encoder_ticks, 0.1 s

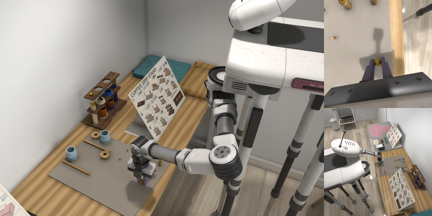R joints -104 95 112 127 99 69 74, 506 254 48, 0 -1 -100, -99 13 0, 19. Torso joints 685. Base. Camera 217 1004 1126, 20 -74 -64, -96 -28 1
863,3127,3322,3490,3177,2836,2893,19,685,0,0,2048

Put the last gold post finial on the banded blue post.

885,3169,3249,3512,3102,2870,2866,0,685,0,0,2048
